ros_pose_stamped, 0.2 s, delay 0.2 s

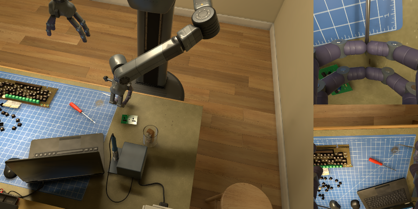R 476 -306 336, 0 0 -100, 0 100 0, 151, tips 22 -87 176, 22 87 176, -22 87 176, -22 -87 176. L 585 -27 32, 1 1 -100, -97 23 -1, 0, tips 22 9 155, 22 -9 156, -22 -7 156, -22 7 156. Camera 1443 279 1188, -61 -9 -79, -20 98 5
right_pose: {position: {x: 0.4761, y: -0.3062, z: 0.3360}, orientation: {x: 0.000, y: -1.000, z: 0.000, w: 0.000}}
right_gripper: {position: 0.1513}
right_thumb: {thumb_x: 0.0221, thumb_y: -0.0874, thumb_z: 0.1760}
right_index: {index_x: 0.0221, index_y: 0.0872, index_z: 0.1761}
right_middle: {middle_x: -0.0221, middle_y: 0.0872, middle_z: 0.1761}
right_ring: {ring_x: -0.0221, ring_y: -0.0872, ring_z: 0.1761}
left_pose: {position: {x: 0.5848, y: -0.0268, z: 0.0321}, orientation: {x: -0.620, y: 0.785, z: 0.001, w: 0.008}}
left_gripper: {position: 0.0000}
left_thumb: {thumb_x: 0.0221, thumb_y: 0.0094, thumb_z: 0.1553}
left_index: {index_x: 0.0221, index_y: -0.0085, index_z: 0.1556}
left_middle: {middle_x: -0.0221, middle_y: -0.0071, middle_z: 0.1556}
left_ring: {ring_x: -0.0221, ring_y: 0.0073, ring_z: 0.1556}

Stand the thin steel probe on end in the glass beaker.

right_pose: {position: {x: 0.4756, y: -0.3065, z: 0.3361}, orientation: {x: 0.000, y: -1.000, z: 0.000, w: 0.000}}
left_pose: {position: {x: 0.6293, y: 0.0235, z: 0.1125}, orientation: {x: -0.584, y: 0.790, z: 0.108, w: 0.152}}
left_thumb: {thumb_x: 0.0221, thumb_y: 0.0029, thumb_z: 0.1518}
left_index: {index_x: 0.0221, index_y: 0.0020, index_z: 0.1491}
left_middle: {middle_x: -0.0221, middle_y: 0.0044, middle_z: 0.1492}
left_ring: {ring_x: -0.0221, ring_y: -0.0043, ring_z: 0.1492}
